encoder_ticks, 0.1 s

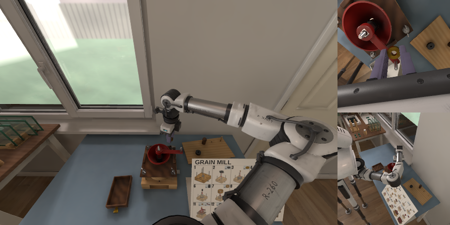R joints 51 108 -85 120 -72 85 -7, 645 80 271, 1 1 -100, 97 -24 0, 23. Torso joints 679. Base. Camera 256 16 725, 79 15 -60, 18 -98 0
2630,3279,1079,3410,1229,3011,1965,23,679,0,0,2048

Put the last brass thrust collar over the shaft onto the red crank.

2586,3286,1115,3443,1254,3027,2050,0,678,0,0,2048
